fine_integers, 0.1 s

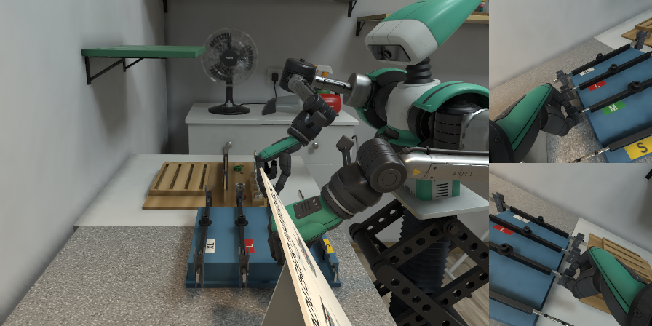R 449 179 72, 4 25 -97, 100 -4 3, 0, tips 15 38 123, 17 58 125, 7 45 63, -10 43 56, -22 42 51. L 452 477 73, 2 -26 -97, -100 -2 -2, 0, tips 16 -36 124, 16 -57 125, 6 -45 63, -10 -43 56, -22 -42 51. Base. Camera 552 1062 421, -4 -95 -30, -100 4 2
44885,17876,7185,-21379,-20589,-3048,0,1508,3774,12341,1656,5844,12517,662,4466,6324,-982,4271,5625,-2172,4188,5110,45220,47696,7289,21070,-20757,2958,0,1618,-3627,12364,1592,-5709,12524,627,-4467,6298,-992,-4323,5626,-2215,-4157,5143,0,0,0

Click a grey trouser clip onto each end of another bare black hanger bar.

44931,17833,5807,-21401,-20583,-2944,0,2103,7490,10287,2458,2019,10214,658,4464,6304,-990,4279,5604,-2148,4150,5125,45217,47703,5908,21051,-20725,2886,0,2169,-7384,10310,2483,-2018,10285,611,-4479,6345,-1001,-4320,5629,-2121,-4165,5069,-15,-11,-1
